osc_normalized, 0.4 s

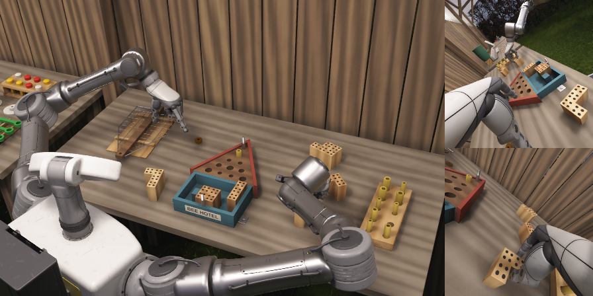R 665 -258 60, 0 0 -100, 96 28 0, 13, tips 15 29 135, 17 69 136, 7 47 80, -10 43 71. L 620 253 172, 0 0 -100, -21 98 0, 70, tips 9 8 134, 16 -110 135, 7 -47 80, -11 -43 71. Base. Camera -431 -839 1188, 62 51 -60, 61 -79 -4

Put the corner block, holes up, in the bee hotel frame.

[-0.001, 0.004, 0.016, 0.000, 0.000, 0.000, 1.00, 0.017, 0.144, -0.065, 0.026, -0.134, -0.072, 0.000, 0.001, -0.022, 0.000, 0.000, -0.024, 0.000, 0.000, 0.000, 0.000, 0.000, 0.000, -0.36, 0.000, 0.000, 0.000, 0.000, 0.000, 0.000, 0.000, 0.000, 0.000, 0.000, 0.000, 0.000, 0.000, 0.000, 0.000]
